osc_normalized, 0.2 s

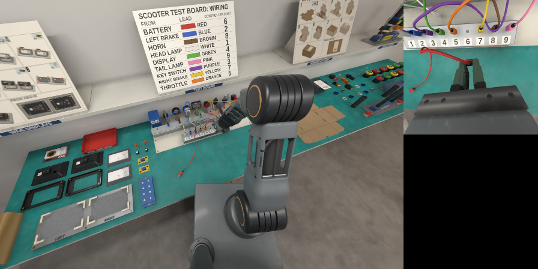R 499 68 929, 35 19 -92, 47 -88 -1, 12. Base. Head 0 55. Camera 12 166 1559, 57 0 -82, 0 -100 0

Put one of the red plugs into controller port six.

[0.120, 0.026, -0.080, 0.045, -0.092, 0.014, 1.00, 0.000, 0.000, 0.000, 0.000, 0.000]
